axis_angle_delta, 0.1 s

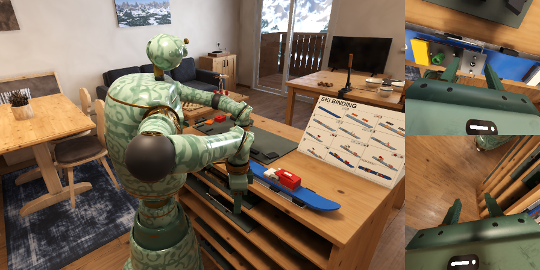R 282 -371 129, 0 0 -100, 17 98 0, 54. L 412 12 63, 0 0 -100, 50 -87 0, 58. Base. Camera 112 -943 653, 12 89 -44, 99 -15 -4

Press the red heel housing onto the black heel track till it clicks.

right position: 0.0 0.0 0.0
left position: 0.0 0.1 1.6
base: 0.0 0.0 0.0
